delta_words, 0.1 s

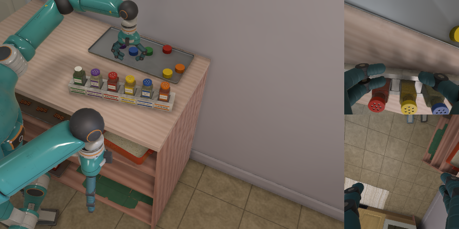R -133 797 440, 0 100 0, 5 0 100, 126, tips 0 -75 146, 12 74 147, -12 74 147. L -105 940 1101, 0 100 0, 99 0 -12, 49, tips 0 34 130, 12 -32 131, -12 -32 131. Base. Camera 1947, 6 76 65, 100 -8 0

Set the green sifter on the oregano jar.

R down 1 tipaway 0 L left 4 down 13 away 50 ccw 25 close 5t500498500i500501500m500501500 B500500500
